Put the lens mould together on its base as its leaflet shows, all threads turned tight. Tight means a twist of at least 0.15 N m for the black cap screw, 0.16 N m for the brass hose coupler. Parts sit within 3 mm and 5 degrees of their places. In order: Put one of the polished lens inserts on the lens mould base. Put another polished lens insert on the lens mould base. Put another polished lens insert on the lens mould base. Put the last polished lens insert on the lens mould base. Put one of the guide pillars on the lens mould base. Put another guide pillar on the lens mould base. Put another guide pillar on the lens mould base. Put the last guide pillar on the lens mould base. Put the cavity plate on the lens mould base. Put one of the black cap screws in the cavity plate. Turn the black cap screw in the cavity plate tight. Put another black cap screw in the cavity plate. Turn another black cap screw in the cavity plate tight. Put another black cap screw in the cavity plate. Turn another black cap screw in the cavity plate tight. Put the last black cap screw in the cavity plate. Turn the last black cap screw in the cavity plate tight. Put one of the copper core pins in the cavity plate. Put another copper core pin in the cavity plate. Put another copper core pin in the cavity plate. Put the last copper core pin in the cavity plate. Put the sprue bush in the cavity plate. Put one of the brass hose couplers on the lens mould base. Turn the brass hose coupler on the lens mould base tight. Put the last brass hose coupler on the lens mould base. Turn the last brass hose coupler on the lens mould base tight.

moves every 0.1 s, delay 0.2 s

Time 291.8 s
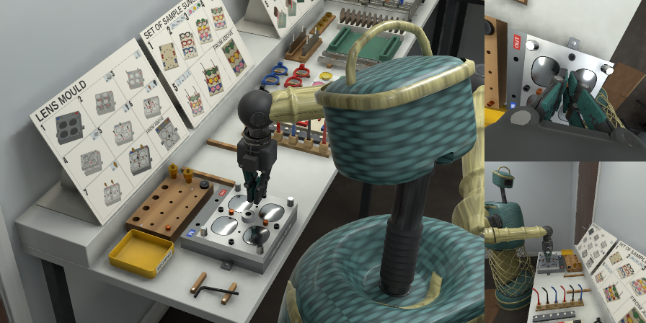C536 R508753566500600500591500459004e629683562

hold
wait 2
R500503498
R500506498
R500508499e492511503
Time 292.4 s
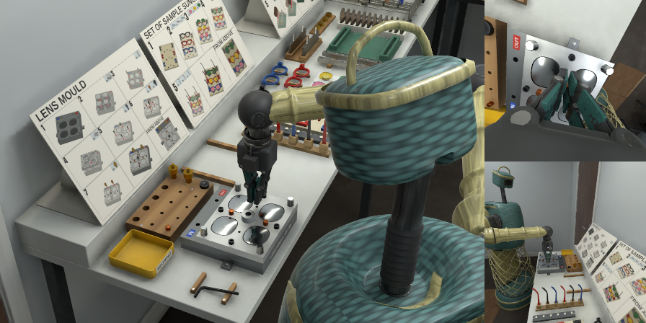C536 R508753566500600500591500459004e629683562

R500507499
hold
hold
hold
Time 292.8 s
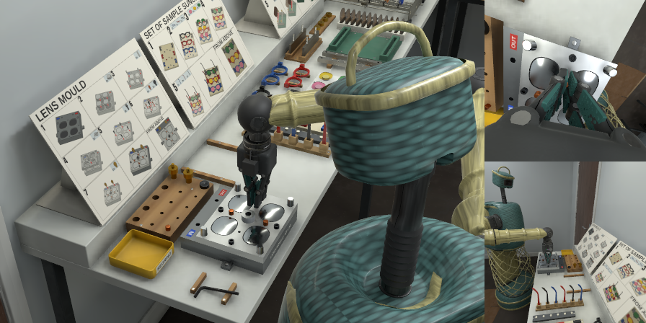C536 R508756566500600500591500459004e629685562

R500506499
R500511498
R500509498
hold
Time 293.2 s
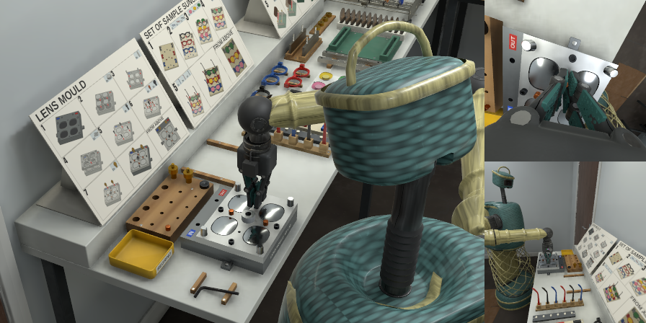C536 R508757566500600500591500459004e629685562

hold
R500500498500500500510
hold
hold
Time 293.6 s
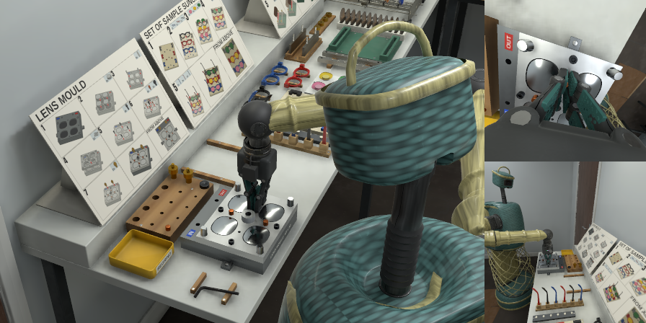C536 R508759566500600500591500459004e629686562

hold
hold
hold
R495489498500498500500
R487480496500495500500e483495503
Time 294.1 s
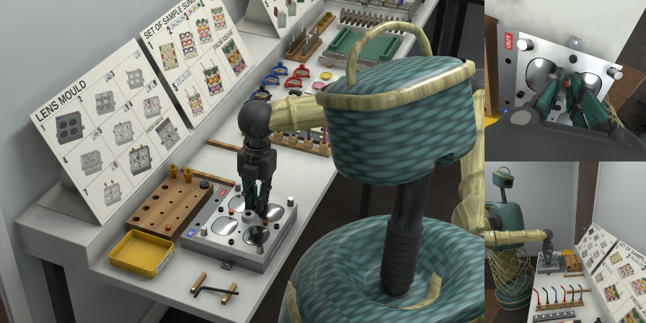C536 R508759566500600500591500459016e629686562

R471484492500488500500e467498506
R457495488500482500506e451504509
R450500486500479500500e443504508
R449501485500479500500e442503505
